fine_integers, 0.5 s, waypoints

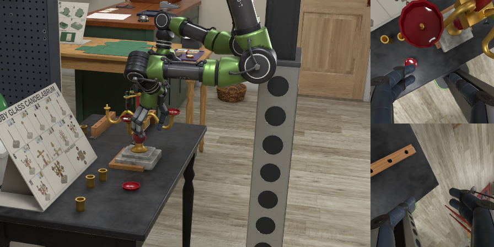R 305 -350 961, -22 -42 -88, -35 -81 47, 65, tips 0 -42 146, 12 40 146, -12 40 147. L 266 139 916, 12 -13 -98, -56 -83 4, 64, tips 0 41 145, 12 -40 146, -12 -40 146. Base. Camera -165 1730 1491, 19 -93 -32, -98 -21 3
30476,-34980,96112,25997,-5563,-1728,6493,0,-4163,14557,1151,4038,14650,-1152,4042,14655,26641,13896,91606,29113,-8902,2345,6435,0,4114,14517,1151,-4042,14649,-1151,-4020,14640,0,0,0

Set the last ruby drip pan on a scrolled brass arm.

30519,-34943,96106,25990,-5560,-1737,6522,0,-4227,14555,1151,4069,14652,-1151,4073,14657,30205,21350,79742,30325,-8231,36,6463,0,4138,14519,1151,-4010,14646,-1151,-4053,14643,-13,3,1
